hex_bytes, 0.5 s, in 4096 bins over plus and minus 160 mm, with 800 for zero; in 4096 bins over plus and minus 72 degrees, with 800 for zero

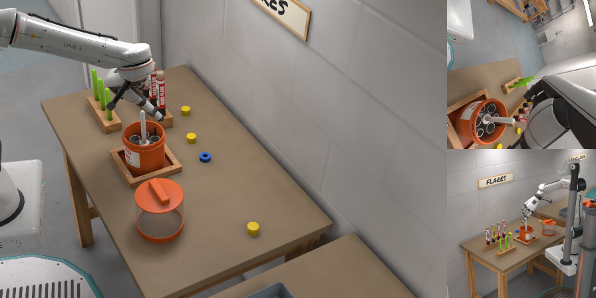R -199 961 1310, 36 88 31, -73 6 68, 100, tips 21 -16 175, 21 148 176, 9 62 106, -14 57 94, -31 55 85. Camera 1192, 3 65 76, 100 -5 0

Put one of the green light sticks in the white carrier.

7A08B67968008008007FC80290C80E8026B6818800800800800800800800800800
